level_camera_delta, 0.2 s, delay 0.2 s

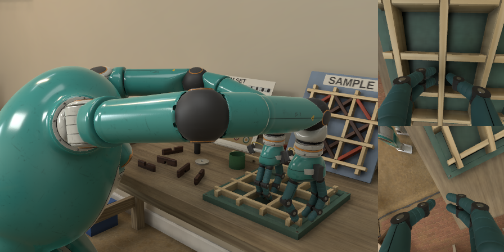R 260 446 817, -1 100 0, 93 1 38, 20, tips 0 -19 145, 12 18 147, -12 18 146. L 235 503 1048, -1 100 -3, 71 3 70, 19, tips 0 19 145, 12 -18 146, -12 -18 146. Base. Camera 1320, 0 28 96, 100 0 0

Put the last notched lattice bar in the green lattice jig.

R533499544499506499503t500499500i500501500m500502500 L482455510501500499499t500500500i500500500m500500500 B500500500
